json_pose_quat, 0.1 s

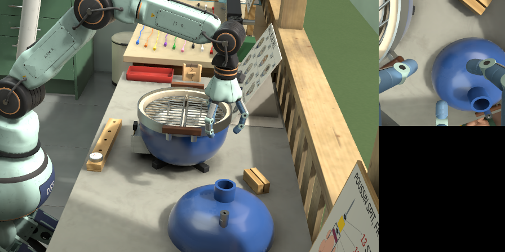R 543 -108 222, -1 2 -100, 49 -87 -2, 70, tips 0 -43 147, 37 22 147, -37 21 146. Base. Camera 487 -1435 901, -2 89 -46, 100 5 6
{"arm": {"position": [0.543, -0.108, 0.222], "rotation": [0.010, -0.968, -0.251, 0.002], "gripper": 0.070, "thumb": [0.000, -0.043, 0.147], "index": [0.037, 0.022, 0.147], "middle": [-0.037, 0.021, 0.146]}, "base": [0.000, 0.000, 0.000]}

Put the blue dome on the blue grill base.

{"arm": {"position": [0.552, -0.172, 0.215], "rotation": [0.004, -0.957, -0.291, -0.001], "middle": [-0.038, 0.022, 0.146]}}
